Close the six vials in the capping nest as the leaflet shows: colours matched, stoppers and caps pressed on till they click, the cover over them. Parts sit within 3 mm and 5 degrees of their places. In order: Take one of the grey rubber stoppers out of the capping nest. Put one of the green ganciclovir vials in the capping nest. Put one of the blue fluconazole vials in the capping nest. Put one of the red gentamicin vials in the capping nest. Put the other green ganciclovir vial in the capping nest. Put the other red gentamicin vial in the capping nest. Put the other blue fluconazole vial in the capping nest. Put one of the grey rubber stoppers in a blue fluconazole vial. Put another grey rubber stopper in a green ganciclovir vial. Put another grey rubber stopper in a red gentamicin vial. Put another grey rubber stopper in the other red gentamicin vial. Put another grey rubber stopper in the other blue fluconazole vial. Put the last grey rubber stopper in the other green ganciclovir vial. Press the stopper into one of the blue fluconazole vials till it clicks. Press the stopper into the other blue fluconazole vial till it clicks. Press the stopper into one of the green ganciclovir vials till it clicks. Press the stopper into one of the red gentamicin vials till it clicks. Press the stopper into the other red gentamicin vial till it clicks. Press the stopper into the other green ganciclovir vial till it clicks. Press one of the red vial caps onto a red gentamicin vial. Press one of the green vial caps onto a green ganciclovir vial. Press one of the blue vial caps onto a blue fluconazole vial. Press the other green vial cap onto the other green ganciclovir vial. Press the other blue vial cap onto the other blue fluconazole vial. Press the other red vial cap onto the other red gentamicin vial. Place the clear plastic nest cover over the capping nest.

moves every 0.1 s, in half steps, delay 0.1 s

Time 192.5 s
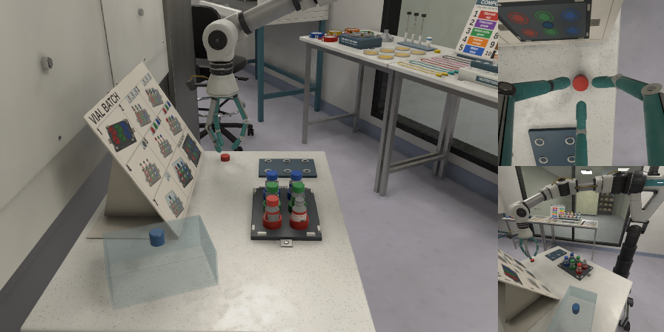C526 R483622528500600500557500582035t500477699i520512699m480512699e566513523

hold
R506494498
hold
hold
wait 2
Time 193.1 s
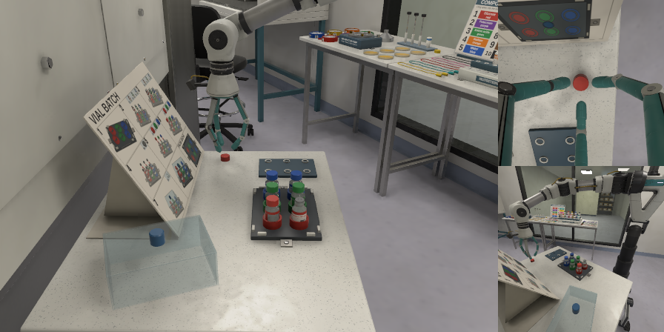C526 R483622528500600500557500582035t500477699i520512699m480512699e567513523

R503514497
R503532497
R503542497
R503540497
R503526497
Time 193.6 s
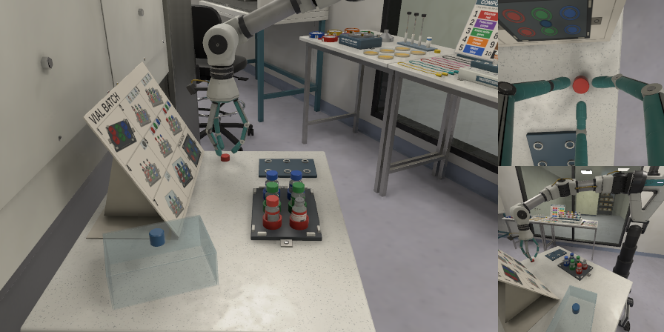C526 R483627528500600500557500582035t500477699i520512699m480512699e565515522

hold
hold
hold
hold
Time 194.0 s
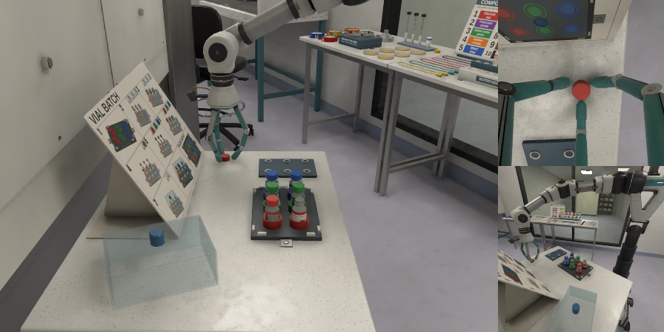C526 R483630528500600500557500582035t500477699i520512699m480512699e564516521

Rt500504500i496497500m504497500
hold
Rt500504500i496497500
Rt500504500i496497500m504498500
Rt500504500i496498500m504498500
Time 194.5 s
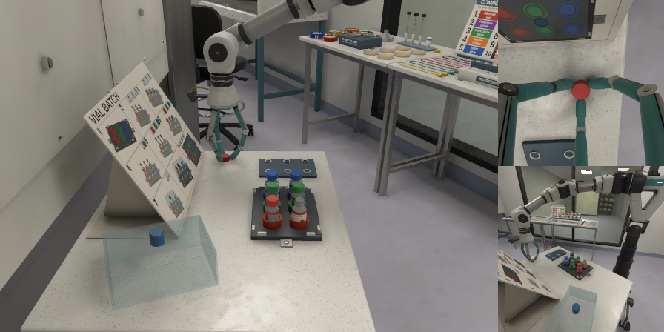C526 R483630528500600500557500582025t500481699i516509700m484509699e564516521

Rt500500501i499500500
Rt500504498i492496497m507496497
Rt500511496i485491494m514491494
Rt500517494i478487491m520488491
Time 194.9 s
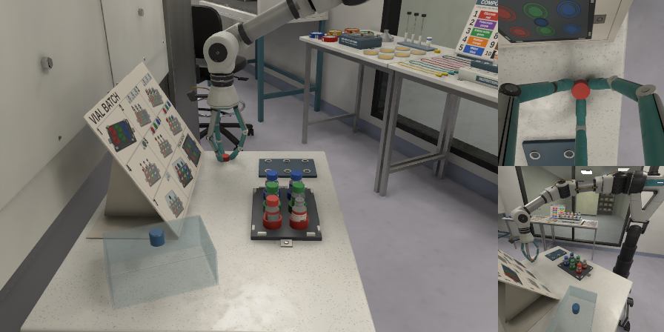C526 R483630528500600500557500582021t500483699i515509699m485508699e564516521

hold
R507478495t500515495i480488492
R509446490m520490492
R519418468
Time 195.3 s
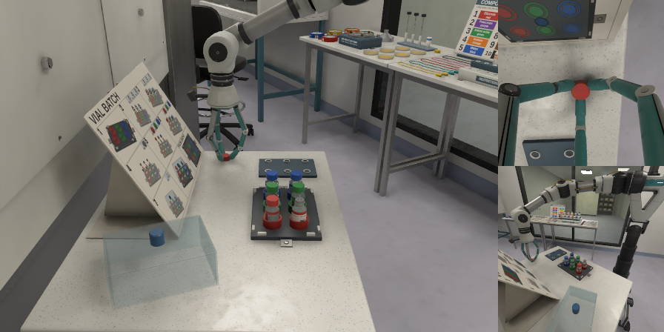C526 R483629527500600500557500582020t500483698i514508699m486508699e564516521

R537404432
R556414396
R568436369
R575454355499500498500
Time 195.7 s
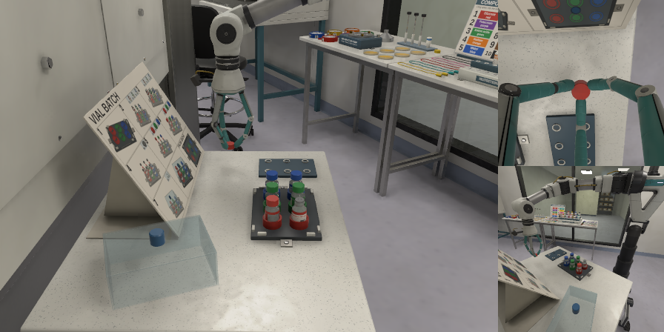C526 R488616517499600500557500582020t500484698i514508699m486508699e571510526

R578468350
R579472347
R579474347
R580474346i481487492
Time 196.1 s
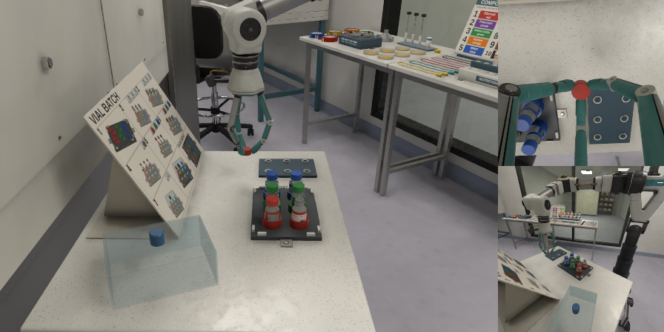C526 R501610491499600501557500582020t500484698i514508699m486508699e577508529

R580474346
R580476346e474496489
R579476347
R579478349
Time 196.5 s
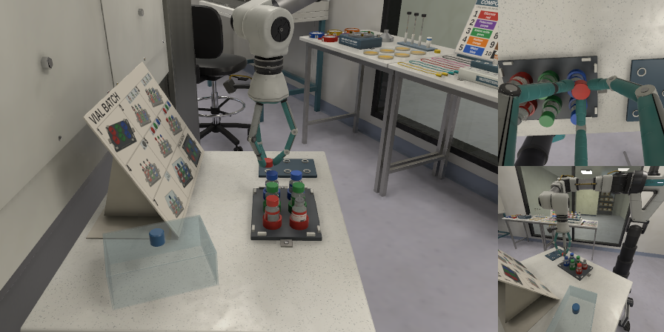C526 R513607468499600500557500582020t500484698i514508699m486508699e573507528

R578486350
R570500368
R553518399e449510467
R536524437
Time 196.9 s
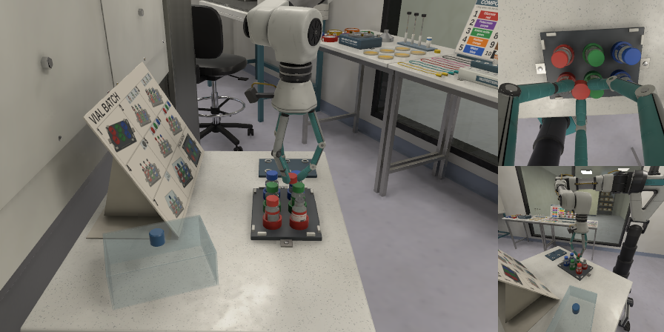C526 R523606448500600500557500582020t500484698i514508699m486508699e566509523

R521520467
hold
hold
hold
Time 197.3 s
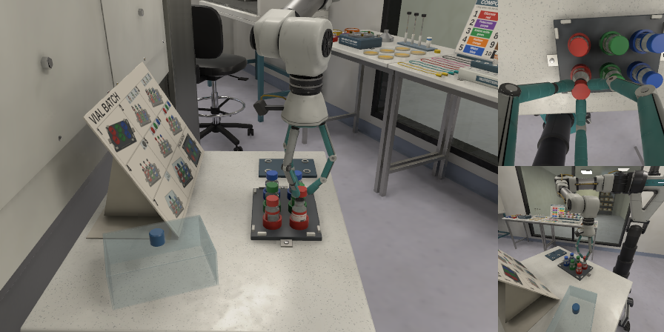C526 R526609443500600500557500582020t500484698i514508699m486508699e561510519

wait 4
R500498500
hold
hold
hold
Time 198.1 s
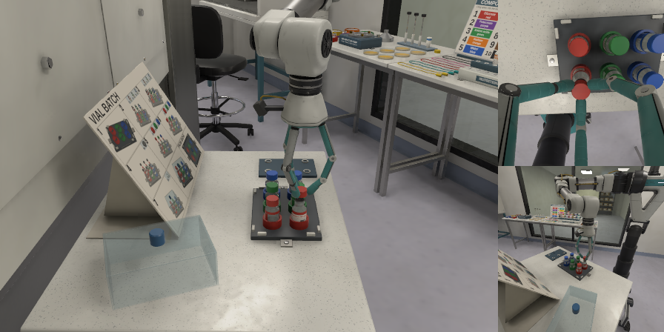C526 R526609443500600500557500582020t500484698i514508699m486508699e561510520

hold
R504506498
R504514498
R504522498
R504526498
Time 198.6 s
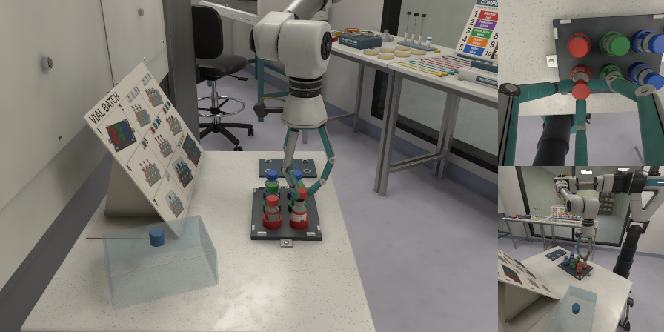C526 R526611443500600500557500582020t500484698i514508699m486508699e561510519

R503530497
R504534498
R502526499
R502516499
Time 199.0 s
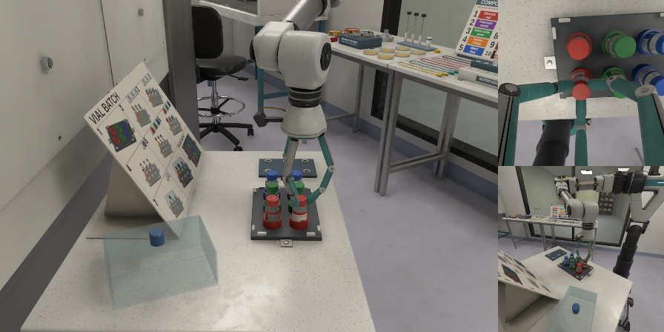C526 R526615443500600500557500582020t500484698i514508699m486508699e560511518

R502506499
R503498501
R503496501
hold
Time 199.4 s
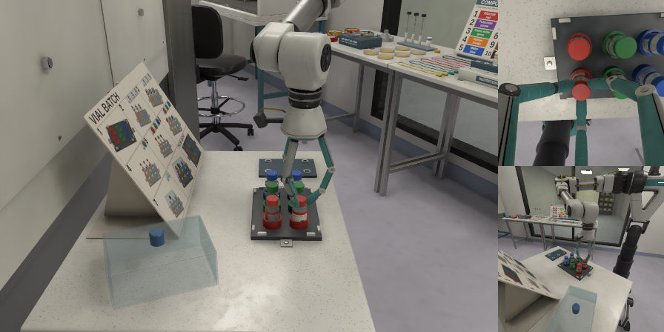C526 R526615443500600500557500582020t500484698i514508699m486508699e560512518

hold
R504498498t500514496i479488491
hold
hold
R502496499t500507498i489494496m510494497
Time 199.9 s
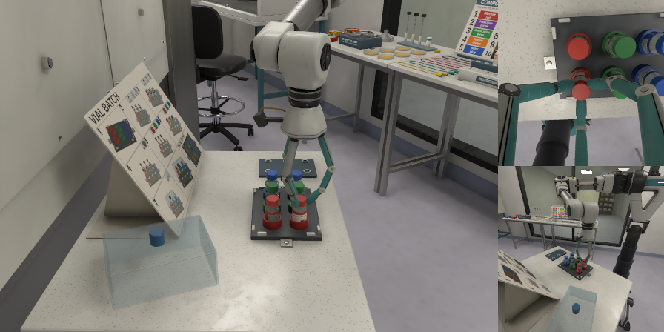C526 R526615443500600500557500582020t500483698i514508699m486508699e560511519

R502494499t500501500i500500501m501500500
Rt500499500i501500500m499501500
Rt500499500i501501500m499501500
Rt500498499i501501499m499501499
R503490497t500497500i502501500m498501500
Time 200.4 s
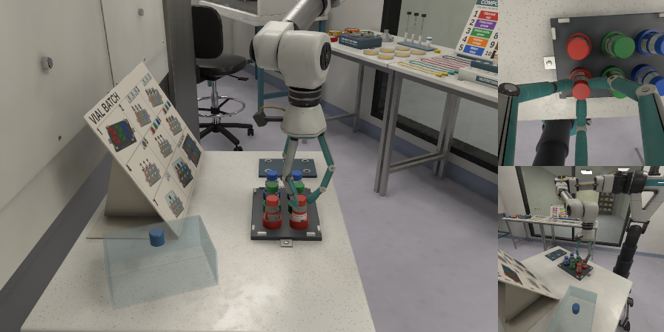C526 R526615443500600500557500582024t500481699i516509700m484510699e560511519

R500460496t500497500i503501500m498501500
R490428491i504502500m497501500
R451418471t500498501m497501501
R410430447e444484454
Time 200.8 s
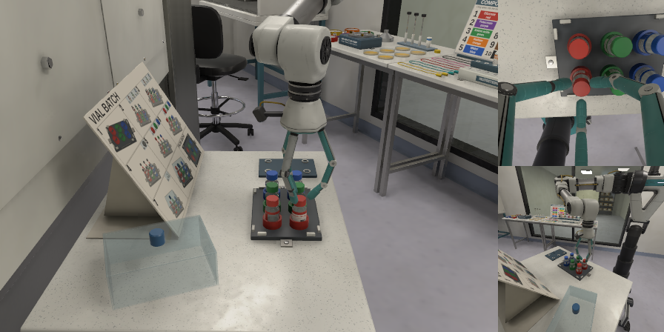C526 R525609442500600500557500582031t500478699i520511700m482511699e560510519

R370454425t500498501e413492422
R352472413t500499500m499500500e402498402
R344484410e405504393
R344486410e410506384
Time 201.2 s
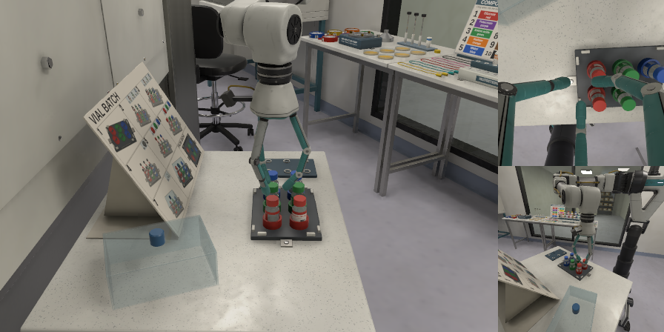C526 R506602432501600500557499582034t500476700i521511699m480511700e546509505

R344490410e414508374
R344490410e423506370
R344492410
R350494413
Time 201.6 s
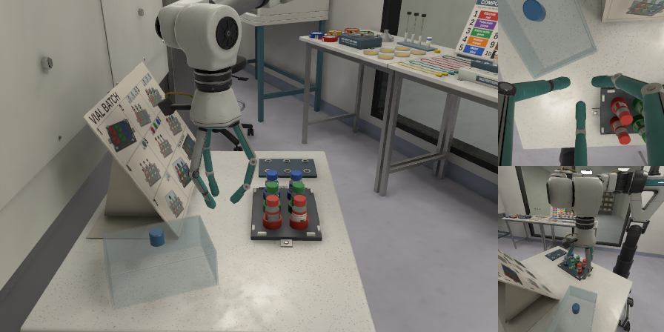C526 R481600418501600500557499582035t500476699i521511699m479511700e532510484

R373504426
R404514443
R442514466
hold
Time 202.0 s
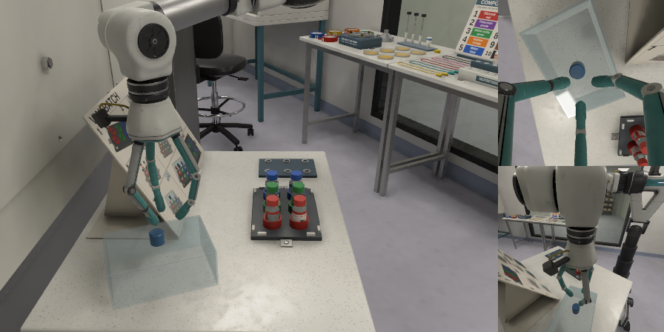C526 R462601408502600500557499582035t500476699i521511699m479511700e526512467

R491502495
hold
hold
hold
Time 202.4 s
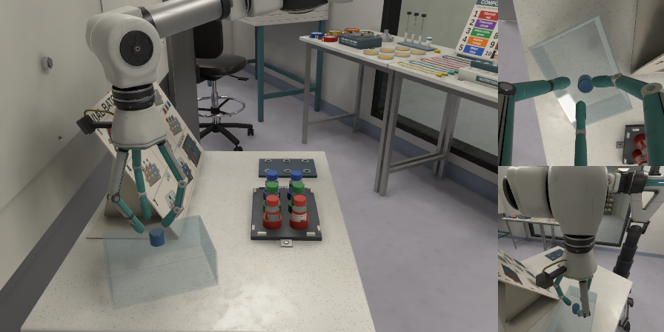C526 R458602406500600500557500582035t500476699i521511699m479511700e525513463

R505508502
R509520507
R511530511
R511532511
R509528507
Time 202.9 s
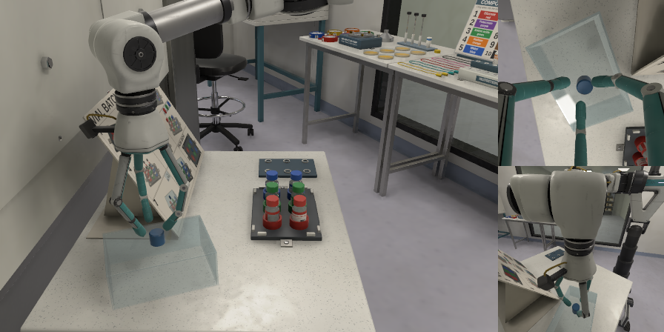C526 R459605406500600500557500582035t500476699i521511699m479511700e526514464

R508526503
R504522500
R504520498
hold
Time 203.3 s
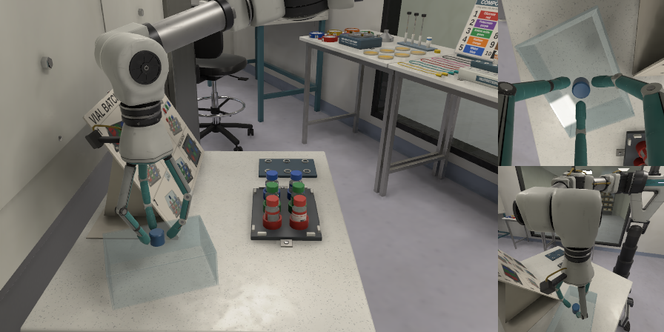C526 R460610408500600500557500582035t500476699i521511699m479511700e526516465

R504506498
hold
hold
hold
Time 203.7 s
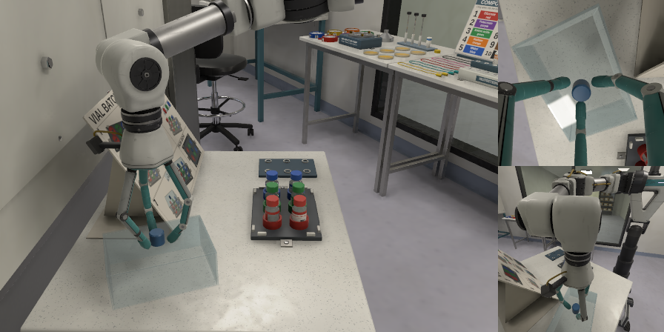C526 R460612408500600500557500582035t500476699i521511699m479511700e526517464

Rt500502500i497499500m503499500
Rt500505500i495498500m505498500
hold
Rt500505500i496498500m505497500
Rt500505500i496498500m505497500
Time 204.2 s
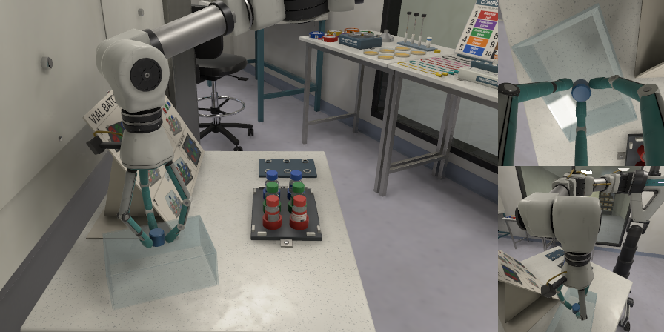C526 R460612408500600500557500582024t500482700i516509700m485509700e526517464

Rt500501500i499500500
Rt500509497i488493495m512493495
Rt500519493i475486489m524486489
R503492501t500527489i465480483m534480482
R509458505500496500500i466481483
R521422515501490502500
R551396539501470502500
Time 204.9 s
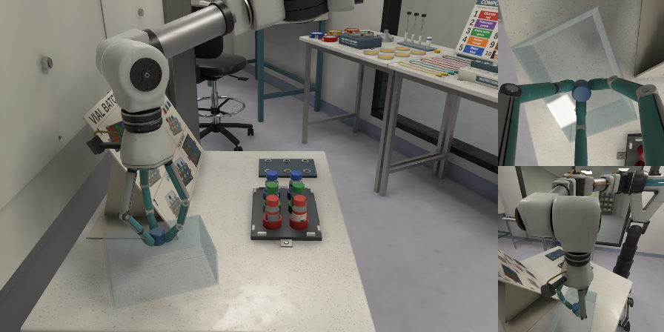C526 R460611408500600500557500582020t500485698i515509699m486508699e526517465

R587394567500452500500i467480483
R619414595500434500500
R636434612499424498500
R645450617499418498500
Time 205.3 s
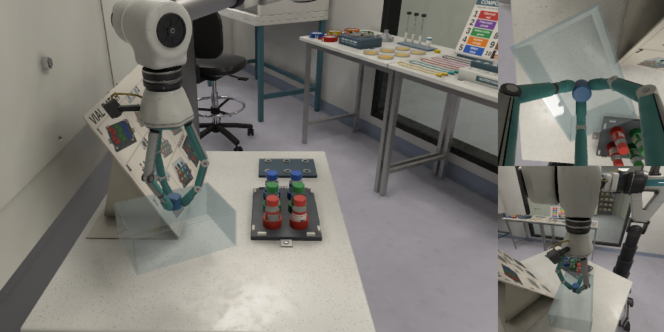C526 R472595418499600500534500594019t500485698i515509699m486508699e534508488

R648456618501416497500e603480652
R649458617501416497500e612480641
R649460617501416497500e624484634
R651468616501416497500e633490624
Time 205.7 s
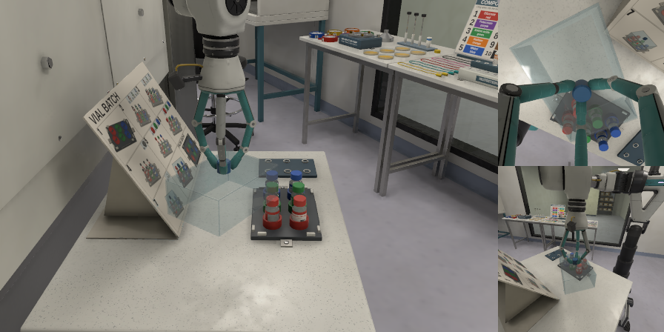C526 R494589437498600500491500600019t500485698i515509699m487508699e551504511

R645478612501418497500m534481482
R620502593501432497500
R587524567501450497500
R551528537
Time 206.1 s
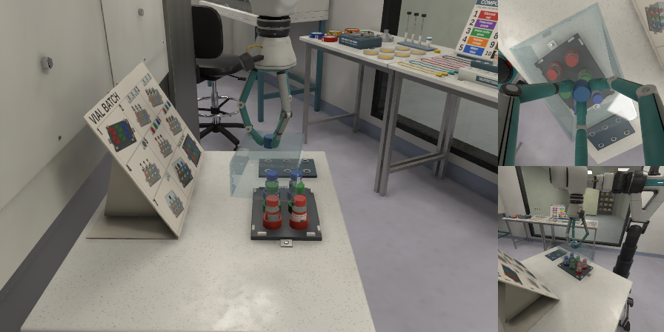C526 R515586454499600499452500587019t500485698i515508699m487509699e570504526

R523520514501486497500
R512506502
Rt500524490i466481483
hold
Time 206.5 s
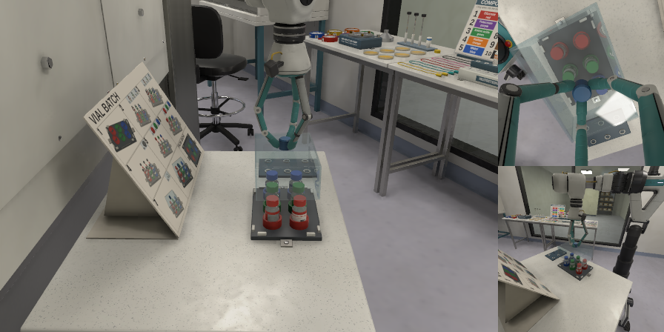C526 R519590457500600500444500583019t500485698i515508699m487509699e573505527

hold
R506518500502504506500
R510538498502506510500
R513556499501506513500
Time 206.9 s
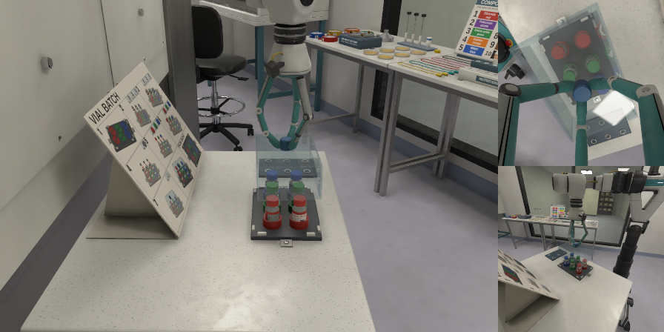C526 R520591457499600500444499583019t500485698i515509699m487509699e573505527

R511560500497504514500
R508556499497502512500
R508550499498500510500t500523491i465482483
R506540498499500507500
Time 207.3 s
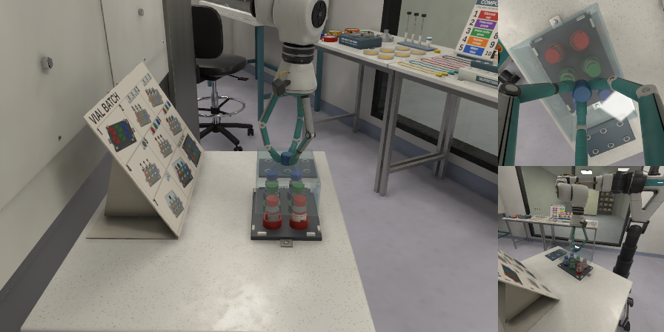C526 R520601457492600500447496584019t500485698i515509699m487509699e575507528

R506532498
R503520501
R504510505
R503504501504500500500
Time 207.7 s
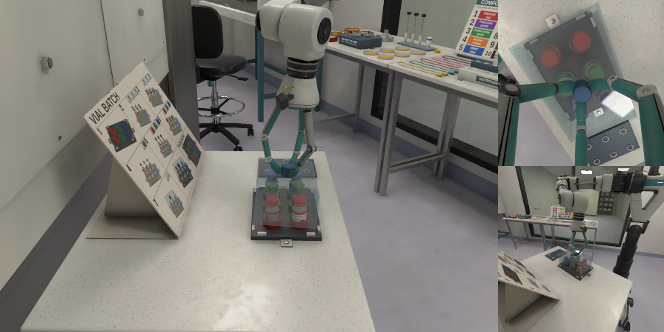C526 R520606457490600499447495584019t500485698i515509699m487508699e575507528

R505504496509500501500
R509502492
R511502491506500498500
R502502495502500490500
